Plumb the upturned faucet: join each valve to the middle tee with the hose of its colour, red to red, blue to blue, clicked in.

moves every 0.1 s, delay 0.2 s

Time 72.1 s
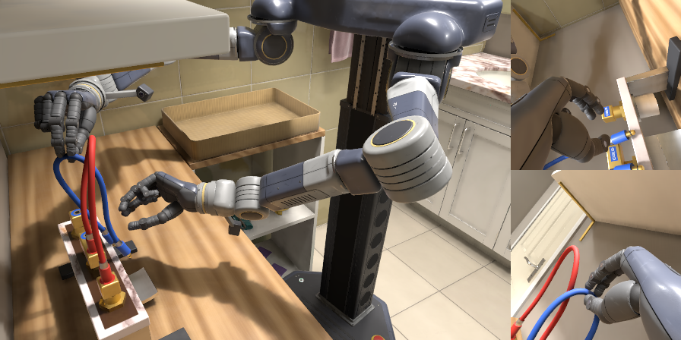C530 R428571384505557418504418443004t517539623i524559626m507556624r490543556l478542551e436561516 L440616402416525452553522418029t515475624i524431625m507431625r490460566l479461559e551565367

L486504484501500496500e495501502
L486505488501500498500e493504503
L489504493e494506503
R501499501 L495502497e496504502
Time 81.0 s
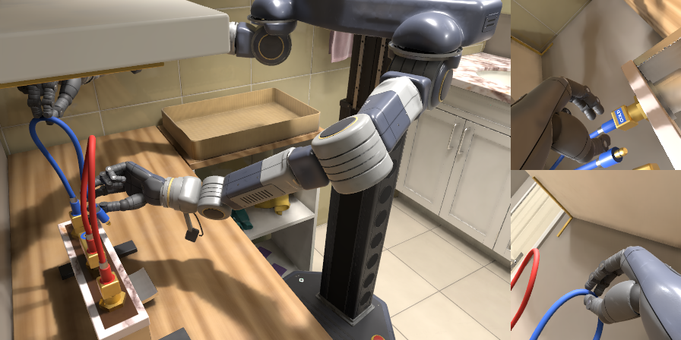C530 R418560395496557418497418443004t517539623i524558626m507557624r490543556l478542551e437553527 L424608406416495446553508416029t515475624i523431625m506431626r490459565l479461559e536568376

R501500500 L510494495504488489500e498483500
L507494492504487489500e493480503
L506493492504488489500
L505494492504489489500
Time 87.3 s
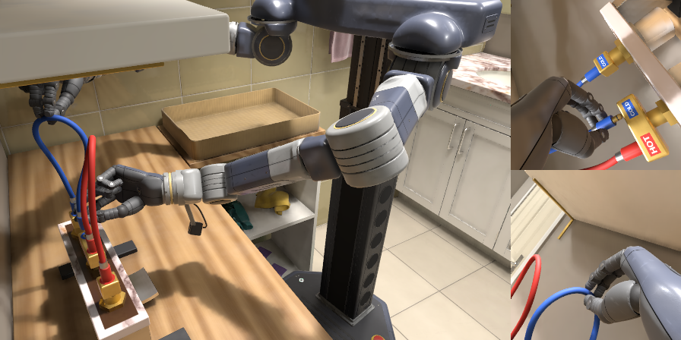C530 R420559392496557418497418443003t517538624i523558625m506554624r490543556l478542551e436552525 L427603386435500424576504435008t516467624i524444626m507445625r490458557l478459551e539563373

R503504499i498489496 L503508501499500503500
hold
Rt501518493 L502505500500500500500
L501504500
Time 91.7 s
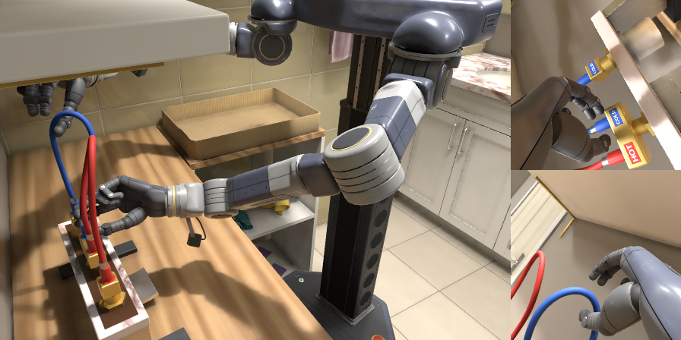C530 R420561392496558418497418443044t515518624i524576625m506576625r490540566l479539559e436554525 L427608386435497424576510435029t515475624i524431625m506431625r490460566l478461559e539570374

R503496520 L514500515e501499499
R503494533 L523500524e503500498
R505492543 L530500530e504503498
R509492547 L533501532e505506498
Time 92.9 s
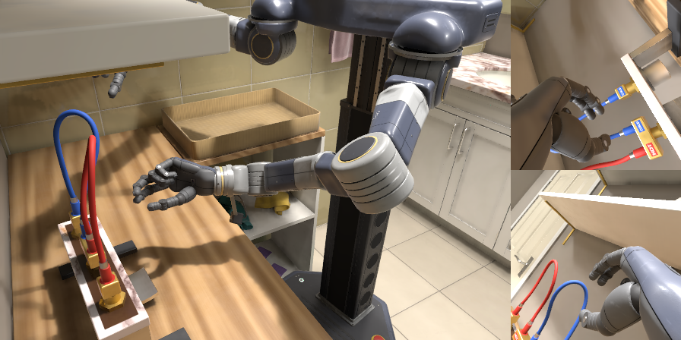C530 R431558429496557418497418443044t515518624i524576625m506576625r490540566l479539559e449551560 L447609406435497424575510435028t515475624i524432625m506431625r490460566l478461559e542574373

R502500499
hold
hold
hold
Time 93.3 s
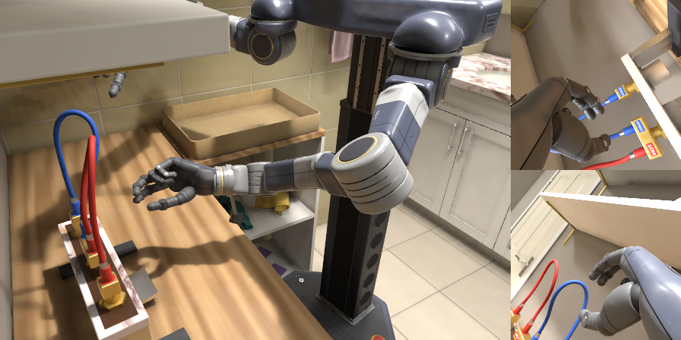C530 R431558429496558418497418443044t515518624i524576625m506576625r490540566l479539559e450551561 L447609406435497424575510435028t515475624i524432625m506431625r490460566l478461559e542574373

hold
hold
hold
hold
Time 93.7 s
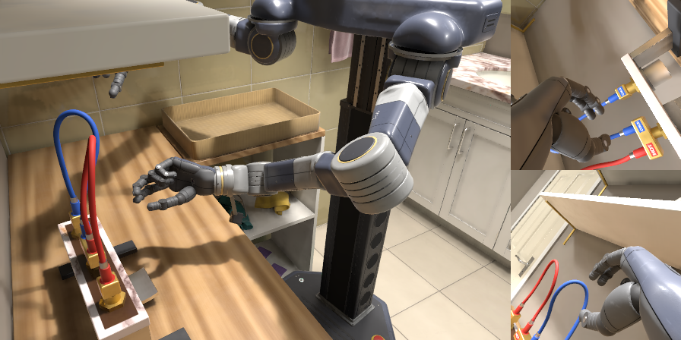C530 R431558429496558418497418443044t515518624i524576625m506576625r490540566l479539559e450551561 L447609406435497424575510435028t515475624i524432625m506431625r490460566l478461559e542574373

done
